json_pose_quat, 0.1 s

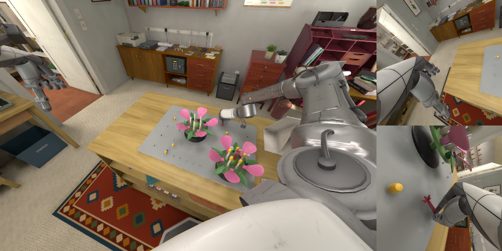R 628 -551 41, 42 -31 -85, 62 78 2, 0, tips 17 38 134, 18 61 136, 7 47 69, -11 45 61. L 588 191 483, 0 0 -100, -100 0 0, 104, tips 9 10 133, 25 -112 135, 6 -113 135, -11 -113 131. Base. Head -25 47. Camera 129 -35 694, 62 -29 -73, -42 -91 0
{"right": {"position": [0.628, -0.551, 0.041], "rotation": [0.260, 0.319, 0.908, -0.079], "gripper": 0.000, "thumb": [0.017, 0.038, 0.134], "index": [0.018, 0.061, 0.136], "middle": [0.007, 0.047, 0.069], "ring": [-0.011, 0.045, 0.061]}, "left": {"position": [0.588, 0.191, 0.483], "rotation": [0.000, 0.707, -0.707, -0.002], "gripper": 0.104, "thumb": [0.009, 0.010, 0.133], "index": [0.025, -0.112, 0.135], "middle": [0.006, -0.113, 0.135], "ring": [-0.011, -0.113, 0.131]}, "base": [0.000, 0.000, 0.000], "head": [-0.432, 0.818]}

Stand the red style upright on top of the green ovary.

{"right": {"position": [0.631, -0.547, 0.048], "rotation": [0.246, 0.366, 0.897, -0.029], "thumb": [0.017, 0.046, 0.132], "index": [0.019, 0.053, 0.134], "middle": [0.007, 0.048, 0.068], "ring": [-0.011, 0.046, 0.060]}, "left": {"position": [0.587, 0.191, 0.483]}}
